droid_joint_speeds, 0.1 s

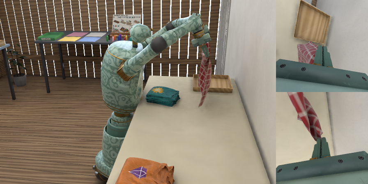R joints 148 24 -106 75 -114 114 -80, 603 -175 402, 42 -14 -90, 91 1 42, 2. L joints 139 15 -95 69 143 -142 16, 605 161 399, 38 38 -84, 91 0 41, 2. Torso joints 222. Base. Camera 489 -1961 919, -16 90 -40, 99 17 -3

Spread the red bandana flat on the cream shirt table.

[0.00, 0.00, 0.00, 0.00, 0.00, 0.00, 0.00, 1.00, 0.00, 0.00, 0.00, 0.00, 0.00, 0.00, 0.00, 1.00, 0.000, 0.000, 0.000, 0.00]
